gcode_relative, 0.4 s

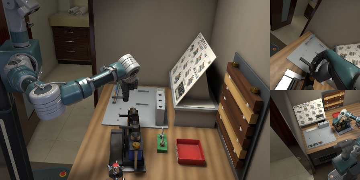R 516 -244 194, 1 0 -100, 19 98 0, 17, tips 15 30 124, 24 63 125, 6 62 125, -10 42 56, -22 42 51. Base. Camera 357 -1204 750, 18 86 -47, 98 -19 2

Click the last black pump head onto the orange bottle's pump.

G91 G1 X19.7 Y-55.4 Z15.8 A0.2 B0.1 C2.7 S2.8
